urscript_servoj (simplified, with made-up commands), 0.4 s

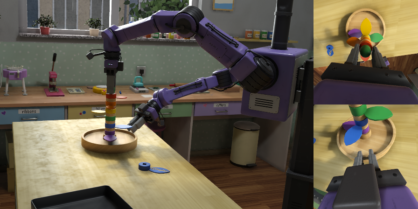R joints 69 5 88 64 -83 -26 -14, 584 188 54, 30 77 -56, 93 -36 0, 20. L joints 131 14 14 62 4 -85 -122, 626 290 233, 0 0 -100, 47 -88 0, 39. Torso joints 787. Camera -253 1569 543, 45 -86 -23, -88 -47 6
right: servoj([1.2078, 0.0879, 1.5313, 1.1108, -1.4439, -0.4572, -0.2509])
right: rq_move(201)
left: servoj([2.2842, 0.2525, 0.2447, 1.0807, 0.0671, -1.4860, -2.1315])
left: rq_move(149)
set_torso([0.787])

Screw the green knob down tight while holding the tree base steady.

right: servoj([1.1988, 0.0719, 1.5298, 1.0807, -1.4311, -0.4737, -0.2676])
left: servoj([2.2794, 0.2498, 0.2429, 1.0735, 0.0675, -1.4863, -2.1273])
left: rq_move(168)
